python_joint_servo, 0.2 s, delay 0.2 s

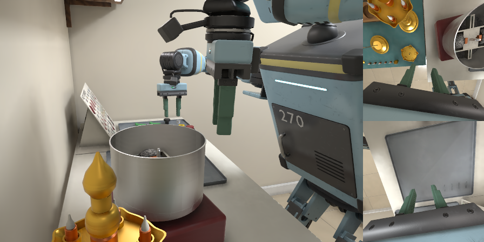R joints 123 92 -92 124 98 -93 -56, 350 -432 994, 1 10 -100, 100 -3 0, 39. L joints 145 35 -100 94 -65 96 -144, 493 178 1147, 0 0 -100, -37 -93 0, 40. Torso joints 432. Base. Camera 699 511 1261, -37 -89 -28, -93 38 2
right.servo_j([2.150, 1.613, -1.614, 2.158, 1.709, -1.618, -0.983])
right.gripper.move(0.039)
left.servo_j([2.522, 0.618, -1.752, 1.638, -1.131, 1.675, -2.521])
left.gripper.move(0.040)
torso.move(0.432)
base.move(0.000, 0.000, 0.000)

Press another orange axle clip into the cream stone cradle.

right.servo_j([2.195, 1.851, -1.742, 2.016, 1.635, -1.582, -1.350])
left.servo_j([2.523, 0.618, -1.743, 1.637, -1.132, 1.682, -2.519])
torso.move(0.431)
